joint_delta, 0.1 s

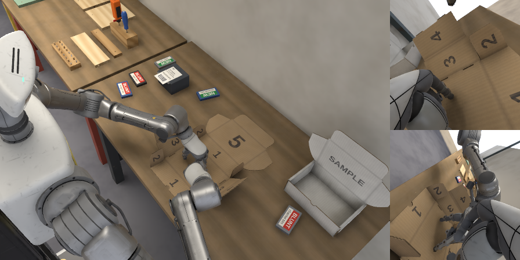R joints 18 58 -49 138 37 -46 -21, 476 -145 147, 47 7 -88, 5 99 10, 11, tips 17 32 122, 18 70 124, 7 47 80, -11 43 72. L joints 34 25 -54 99 50 -59 -13, 557 -12 16, 0 -1 -100, -28 96 -1, 67, tips 9 6 134, 16 -107 136, 7 -47 80, -11 -43 71. Torso joints 794. Base. Camera 61 -603 1176, 41 49 -77, 79 -61 3

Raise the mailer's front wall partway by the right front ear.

R415471494521343507474499t500500500i500500500m500500501r500500501 L494500499489506515486498t501498500i500499500m500500500r500500500 T499 B500500500
